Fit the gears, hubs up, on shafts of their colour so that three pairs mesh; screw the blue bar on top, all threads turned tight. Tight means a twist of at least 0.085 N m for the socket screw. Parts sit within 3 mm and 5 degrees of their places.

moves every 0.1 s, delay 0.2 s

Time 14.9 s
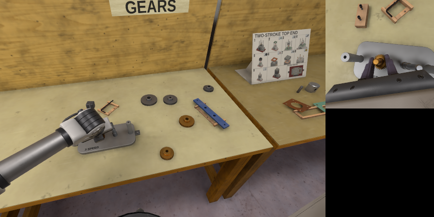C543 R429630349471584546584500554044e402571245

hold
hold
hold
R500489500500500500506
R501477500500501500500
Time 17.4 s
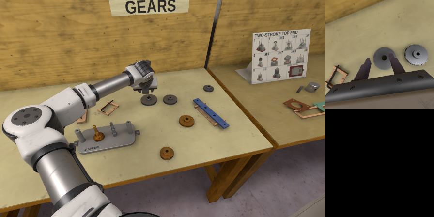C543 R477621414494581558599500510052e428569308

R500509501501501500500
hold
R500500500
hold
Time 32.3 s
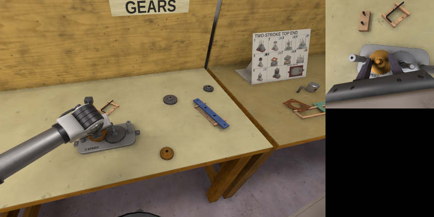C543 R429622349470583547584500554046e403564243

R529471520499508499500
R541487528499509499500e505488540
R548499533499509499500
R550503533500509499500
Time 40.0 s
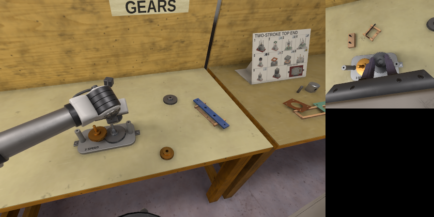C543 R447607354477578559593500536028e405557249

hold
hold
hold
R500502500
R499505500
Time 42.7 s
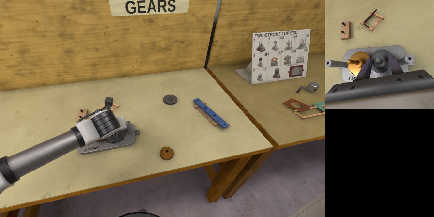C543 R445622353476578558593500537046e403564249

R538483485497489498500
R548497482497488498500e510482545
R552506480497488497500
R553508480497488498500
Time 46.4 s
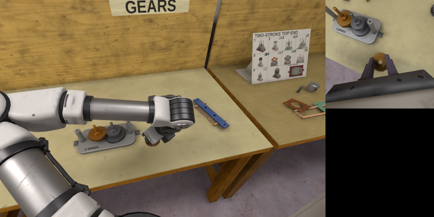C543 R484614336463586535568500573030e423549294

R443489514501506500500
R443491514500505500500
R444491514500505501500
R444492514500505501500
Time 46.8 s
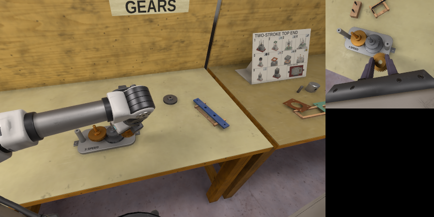C543 R458608342466586538575500567030e408553264

R446493513501505501500
R453497511500505500500
R461499509500504500500
R474504506500503501500
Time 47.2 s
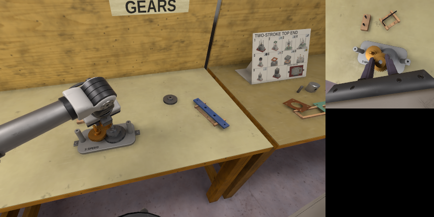C543 R437606347469586541579500561030e405558249

R485507503
R494505501
hold
hold
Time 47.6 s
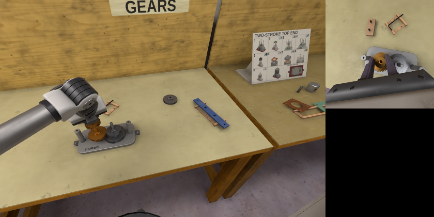C543 R429608349469586541581501559030e404560245

hold
R501500500
R501501500
R502503500500501500500
R502505500
R501507500500501500500
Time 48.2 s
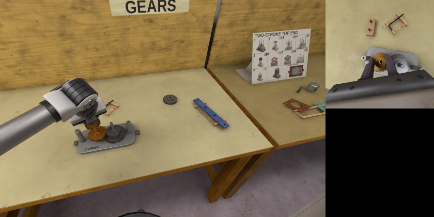C543 R429609349469586541581501559030e404561246

R500510500
R500514500
R501516500
R501514500
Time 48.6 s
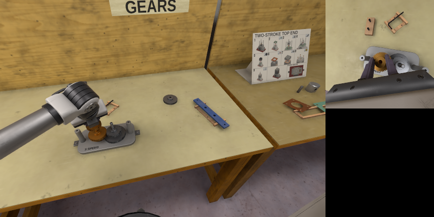C543 R429612349469586542581501558030e404563246

R501511500
R501508500
R501505500500500499516
R501503500
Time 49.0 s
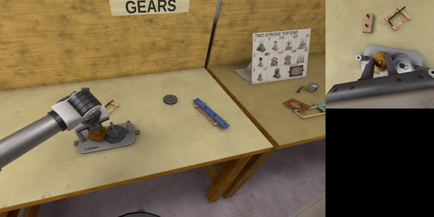C543 R429618349469586542581501558030e403565246

hold
hold
hold
hold
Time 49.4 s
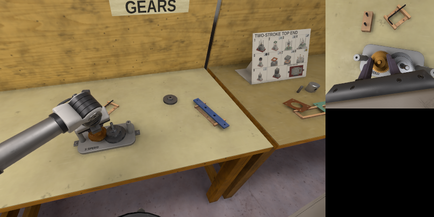C543 R429619349470586542581500558046e403566246

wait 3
R500488500500501500506
R503478503500502500500
R515476513500505500500
R530483525500508500500
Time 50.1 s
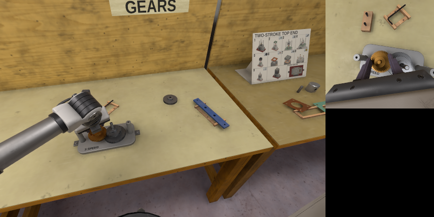C543 R429616349471586542582500557046e403564246

R540493534501510500500
R545502538501511500500
R547506539501512499500
R547506539501512499500
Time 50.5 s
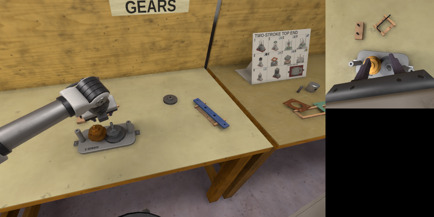C543 R442611360475586545588500548052e405562262

R546505538501511500500
R546505538501511500500
R547506538501512500500
R547506539502512500500
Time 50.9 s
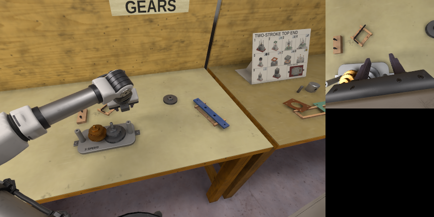C543 R461613376484585549594499533052e412563282

R546506538502511500500
R546505538503511500500
R546505538503511500500
R546505538503511501500
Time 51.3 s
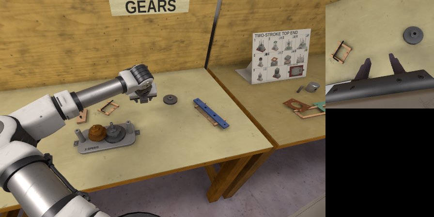C543 R477615390491585552598499519052e419565296

R545505538503511501500
R543506536503511501500
R536510531503510500500
R528513524503508500500
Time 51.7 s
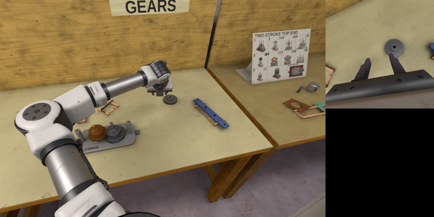C543 R498618408500583556600500501052e435569314

R517516514502505500500
R507515506501503500500
R501510502
hold
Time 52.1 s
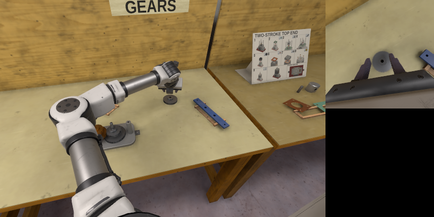C543 R509623417505581558600500492052e441574319

hold
hold
hold
R499508500
R499517500
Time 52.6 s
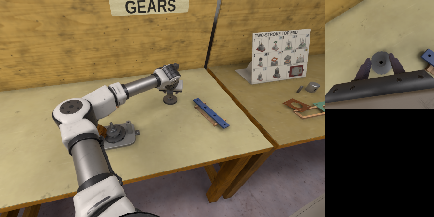C543 R509625417505581558600500491052e441574320

R500520500
R500516501500500500460
R500510500500500500460
R500505500500500500460
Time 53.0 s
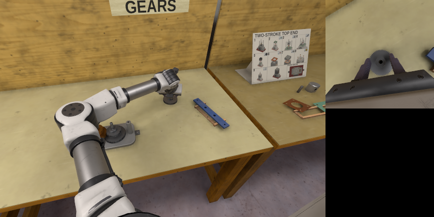C543 R509632417505581558600500491052e441578320

hold
R500500500500500500460
R500500500500500500468
hold
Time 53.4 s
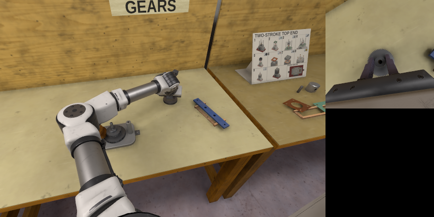C543 R508633417505581558600500491031e441578320

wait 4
R500490500
R499479499
R494465494501498500500
R486460486501495500500
R476463477501493500500
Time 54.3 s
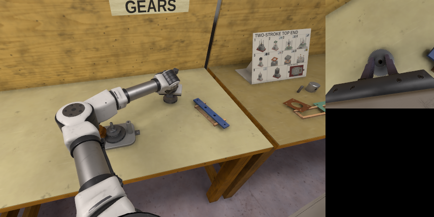C543 R508628417505581558600500491031e440575319

R469471470500493500500
R464478465500493500500
R462483462500492500500
R461487461500492500500
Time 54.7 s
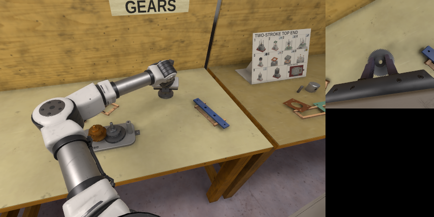C543 R498615407500581559600500500031e430567310

R461488461500492500500
R461490461500492500500e473489460
R461491461500492500500
R461492461500493500500
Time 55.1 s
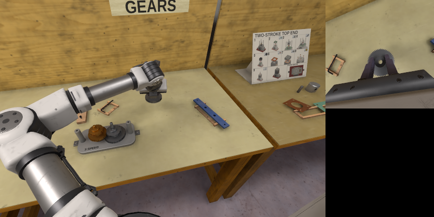C543 R483610391493581559599500511031e418564294

R460493461500493500500
R460493460500492500500
R460493460500492500500
R462494462500492500500
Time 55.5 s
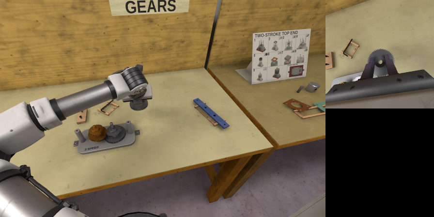C543 R467607375487581558598500521031e409562275

R464496464500493500500
R469498469500494500500
R474500474500495500500
R483504483500496500500
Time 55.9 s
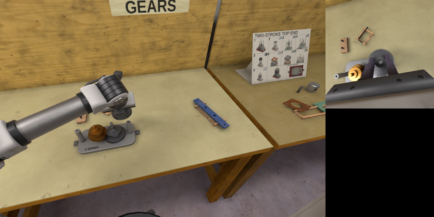C543 R452606360482581556595500531031e404562256

R491507490
R496505496500499500500
hold
hold
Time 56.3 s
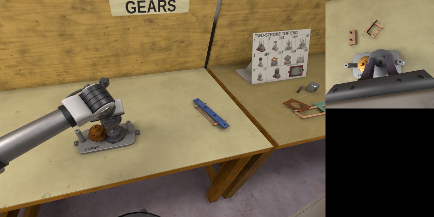C543 R446607354479581555594500535031e404564250

hold
R500500500
R499503499500499500500
R499506499
R500508499
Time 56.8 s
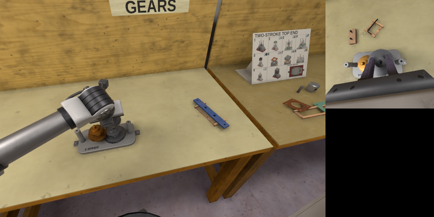C543 R446609353479581555593500536031e403564249

R500512500
R500515500
R501515500
R501512499
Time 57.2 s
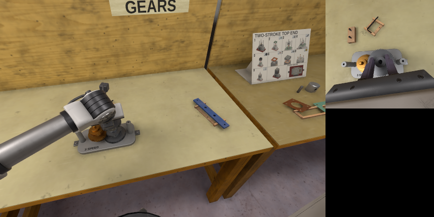C543 R445613353479581555593500537031e403567250

R500508499
R500506500500500500516
R500504500
hold
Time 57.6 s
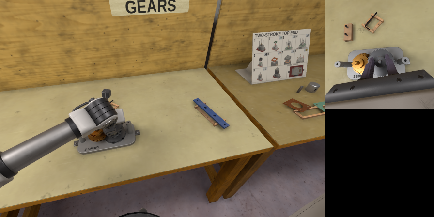C543 R445618353479581555593500536031e403570250

hold
hold
hold
hold
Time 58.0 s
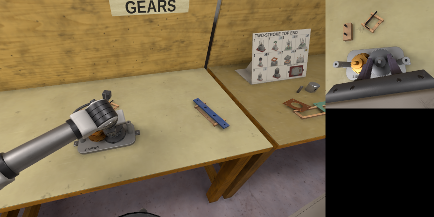C543 R445619353479581555593500536047e403570250

hold
R500490500500500500509
R503480501
R516476505500499500500
R532480510500498500500e507479535
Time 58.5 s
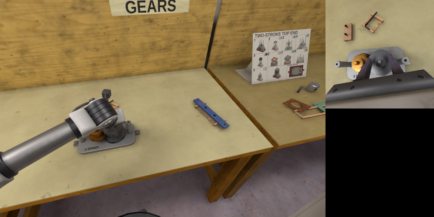C543 R446615353479581555593500536047e403568250

R545487514
R550493516500498500500
R553498516
R553501516499498500500
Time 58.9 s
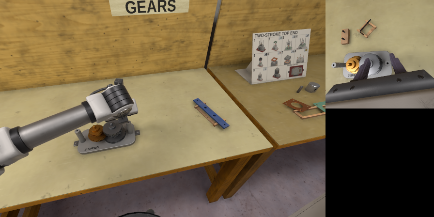C543 R462609359477581554592500539056e407561268

R553503516
R552504516500498500500
R552505516500498500500
R552505516
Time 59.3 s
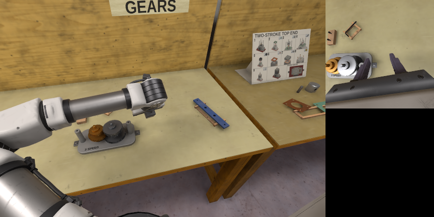C543 R483610365476581553591500541056e418558292

R553506515500499500500
R552506515500498499500
R552506516500498499500
R552506516500498500500
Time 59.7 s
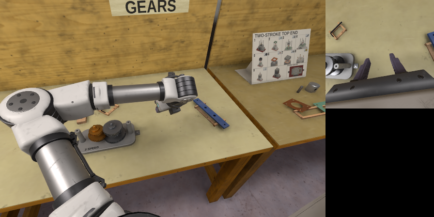C543 R505612372474581552590500544056e435558312

R552507516500498500500
R552507516
R552508516500499500500
R552508515500498500500
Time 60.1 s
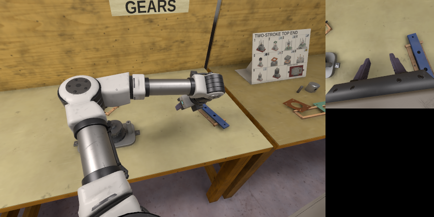C543 R523615378473582551589500546056e450559323

R550509515
R547510514501499499500
R540511512501499499500
R532512510
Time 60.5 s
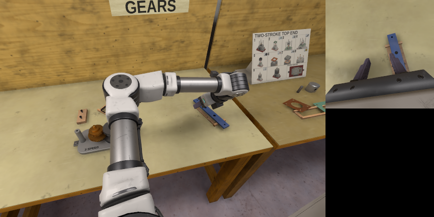C543 R547619385472582550588500548056e476563333

R520512507500499500500
R511512504
hold
R501502500
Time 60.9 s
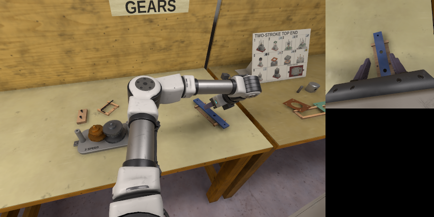C543 R556624388471582550587501550056e487567335

hold
R500500500
R500502500
R500510500
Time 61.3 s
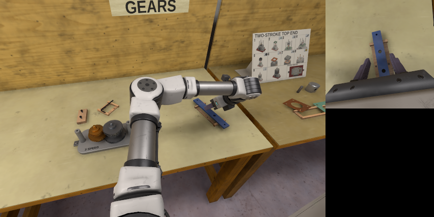C543 R556625388471582550587500550056e487567335

R500519501
R500522501
R500519501500500500460
R500511501500500500460
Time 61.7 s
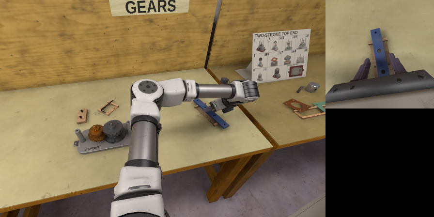C543 R556631389471582550587500550056e488570335

R500506500500500500460
R500502500
hold
R500500500500500500460
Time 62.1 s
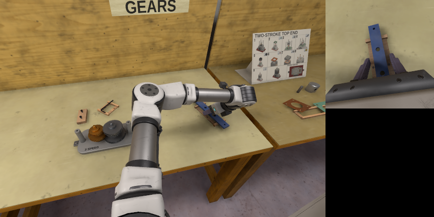C543 R557634389471582550587500550044e488572335

R500500500500500500490
R500500500500500500490
R500500500500500500490
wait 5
R500488500
R498476499500499500500
R487466496500494500500
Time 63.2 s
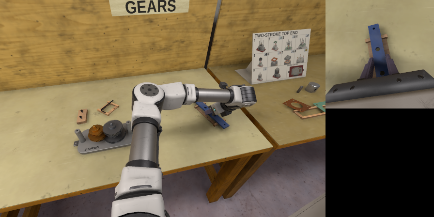C543 R557634389471582550587500550033e488571335

R474464492500488500500
R459469488500485500500e474473493
R449476485500483500500e467470490
R443483483500483500500e463477489
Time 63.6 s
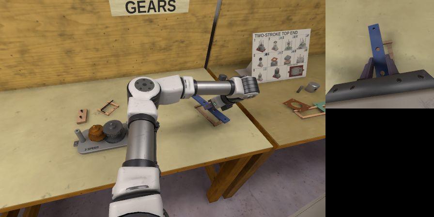C543 R550621386466582547581500559033e482563334

R443488482500483500500e462484488
R442491482500483500500e464478484
R442492482499482500500e464477481
R441493482499482501500
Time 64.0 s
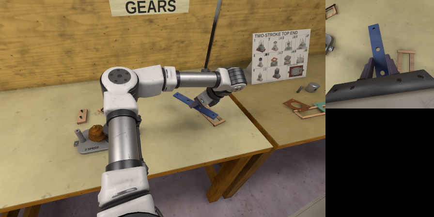C543 R527614379457582538565499576033e466554328

R442495482500483501500
R442496482500483500500
R442496481500483500500
R442496481499482500500
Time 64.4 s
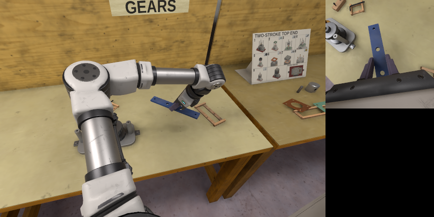C543 R503612372448581527545500589033e450549319

R443496481500483500500
R444496482500483500500
R444496481500483501500
R444497481499483501500
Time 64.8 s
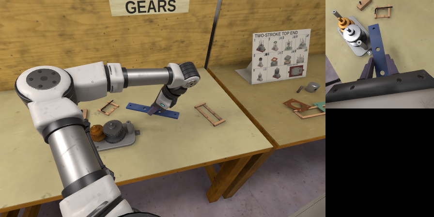C543 R480610364444582513522499597033e436547308

R444497481500483500500
R445498482500483500500
R447499483500484500500e477502470
R454501485500486501500
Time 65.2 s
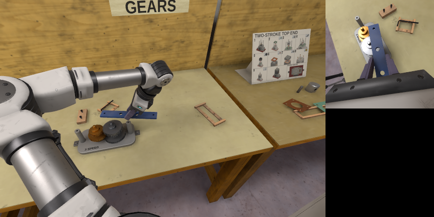C543 R457609356443582499498500600033e424546295

R462502487500489500500
R475505491500492500500
R485507495500495500500
R494506499
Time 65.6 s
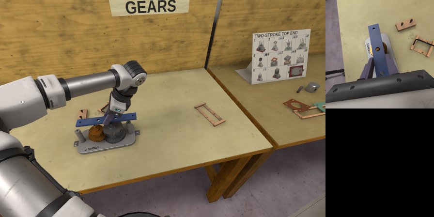C543 R441610350443582489481500598033e419547287

hold
hold
hold
R501502499
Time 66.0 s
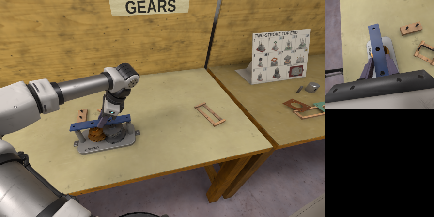C543 R437612349444582487477500597033e418548285

R500505499
R500506499
R500507500
R500507500
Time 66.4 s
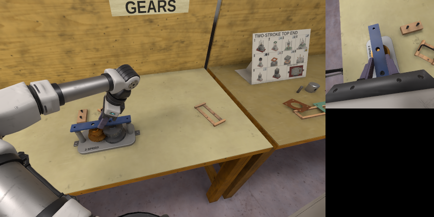C543 R437614349444582487477500597033e417548285

R499508500
R500506500
R500505500500500500515
R499503500
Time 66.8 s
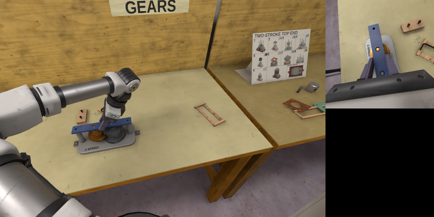C543 R437617349444582487477500597033e417550286

hold
R499502500
hold
R501500500500500500500
